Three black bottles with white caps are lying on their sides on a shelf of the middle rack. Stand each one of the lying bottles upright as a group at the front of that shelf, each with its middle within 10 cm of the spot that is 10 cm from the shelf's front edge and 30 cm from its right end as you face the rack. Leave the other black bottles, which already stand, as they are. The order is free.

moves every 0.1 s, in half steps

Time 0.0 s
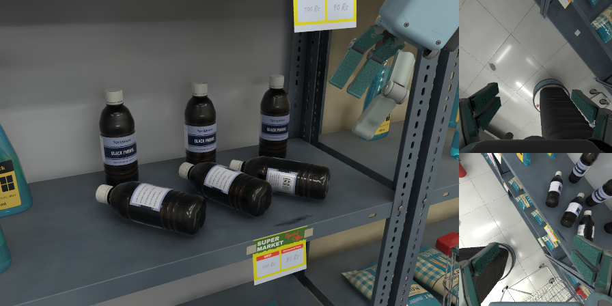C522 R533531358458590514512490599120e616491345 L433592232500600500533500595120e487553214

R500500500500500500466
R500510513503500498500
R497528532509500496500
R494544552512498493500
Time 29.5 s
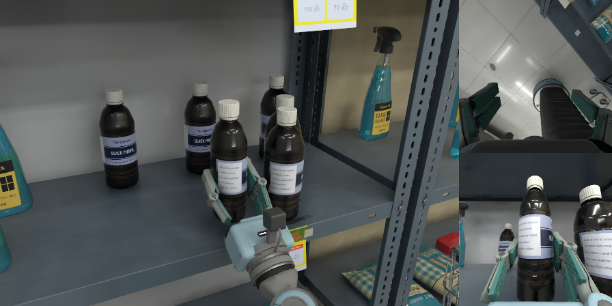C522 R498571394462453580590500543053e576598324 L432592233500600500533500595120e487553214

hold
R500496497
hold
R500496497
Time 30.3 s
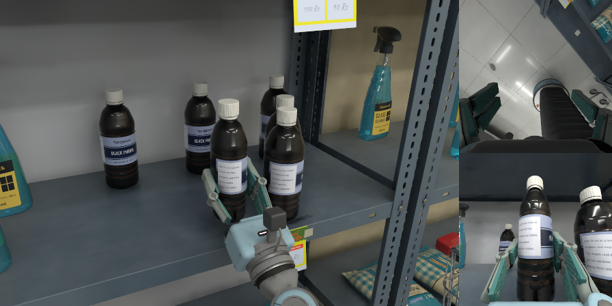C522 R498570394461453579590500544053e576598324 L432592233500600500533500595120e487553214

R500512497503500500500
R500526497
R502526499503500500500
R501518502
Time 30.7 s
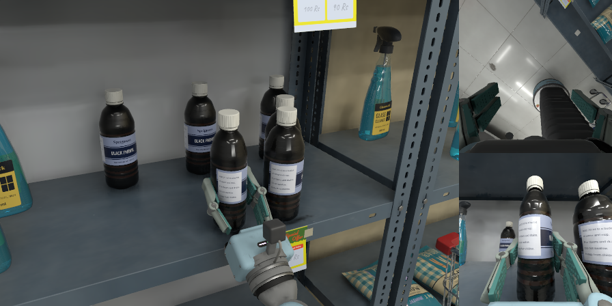C522 R498575394461451578590499544053e575598323 L432592233500600500533500595120e487553214

R500510500
R502506499500500500531
hold
hold
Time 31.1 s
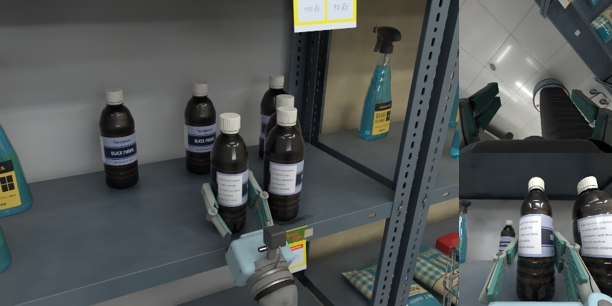C522 R499576394461451578590499544066e575598323 L433592232500600500533500595120e487553214

hold
hold
hold
R500498497
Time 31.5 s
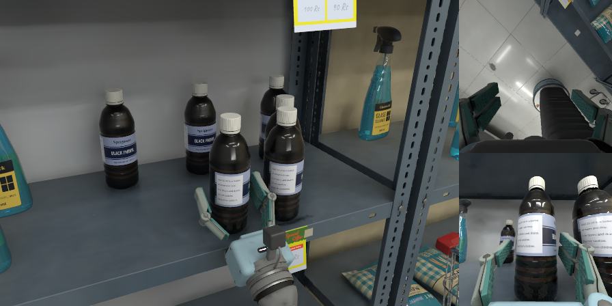C522 R499576394461451578590499544085e575598323 L433592233500600500533500595120e487553214

R508494481498502501500
R516488465497504500500
R524482449496504498500
R530476437493504498500
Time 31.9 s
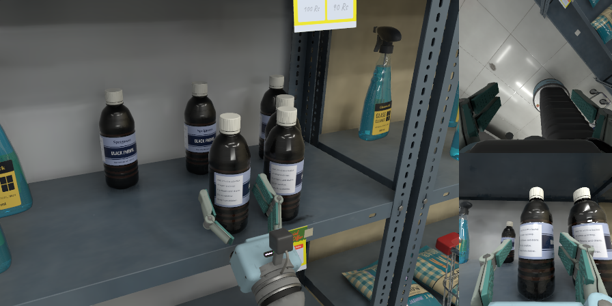C522 R501574387463454580591500542085e579601319 L432592233500600500533500595120e487553214

R534472432490502497500
R533466435491500494500
R531464439490498493500
R529462443488496494500
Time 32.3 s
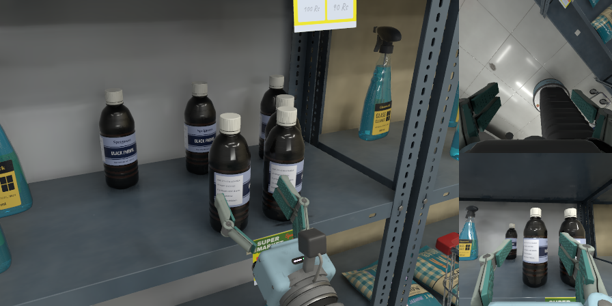C522 R508568373461463584591499542085e587604309 L433592232500600500533500595120e487553214

R524464449489496496500
R520468460492496496500
R512480476496498498500
hold
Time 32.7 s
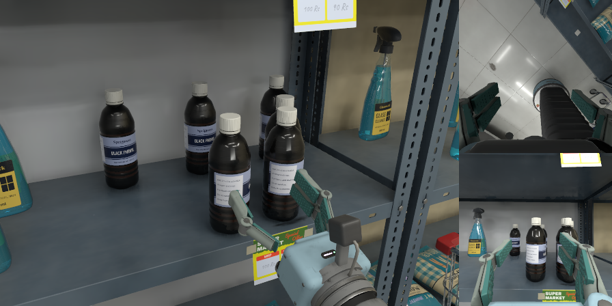C522 R513562365458470586590499544085e589606302 L433592232500600500533500595120e487553214

hold
hold
hold
hold
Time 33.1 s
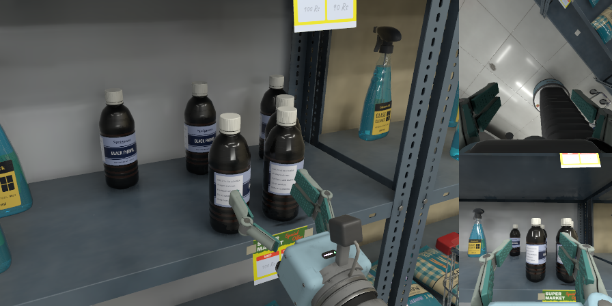C522 R513562365458470586590499544085e589606302 L433592233500600500533500595120e487553214

R501500502
hold
hold
hold
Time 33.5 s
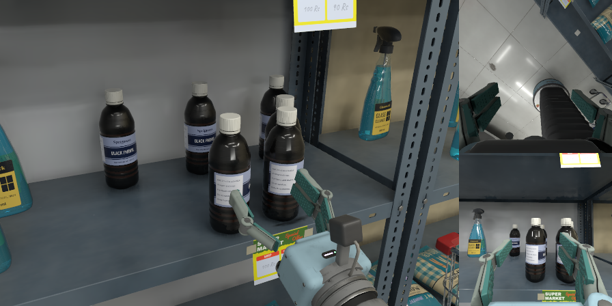C522 R513562365458470585590499544085e589606303 L433592233500600500533500595120e487553214

hold
hold
hold
hold
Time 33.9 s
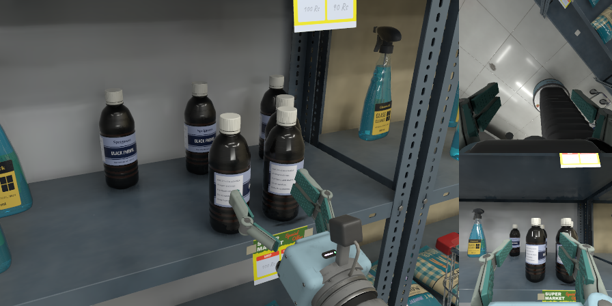C522 R513562365458470586590499544085e589606303 L433592232500600500533500595120e487553214

hold
hold
hold
hold
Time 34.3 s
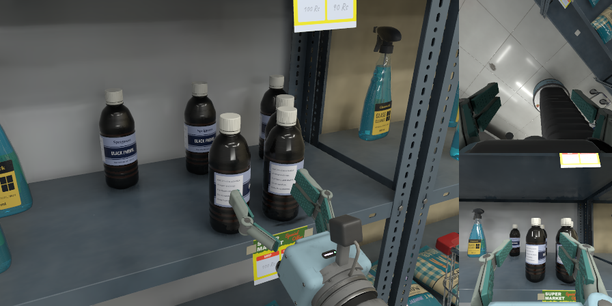C522 R513562365458470586590499544085e589606303 L433592233500600500533500595120e487553214

done
